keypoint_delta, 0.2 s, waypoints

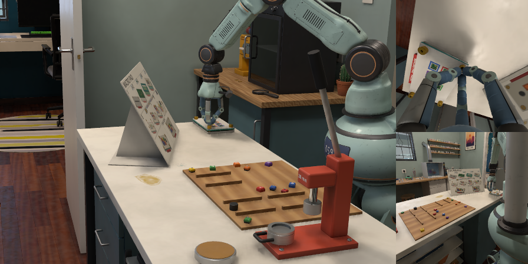R 57 538 2143, 0 100 0, -95 0 -30, 4, tips 0 -10 146, 9 5 147, -9 5 147. Base. Camera 590, 1 26 96, 100 -2 0

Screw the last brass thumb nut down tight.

R500501500496500513503500486t500500500i500500500m500500500
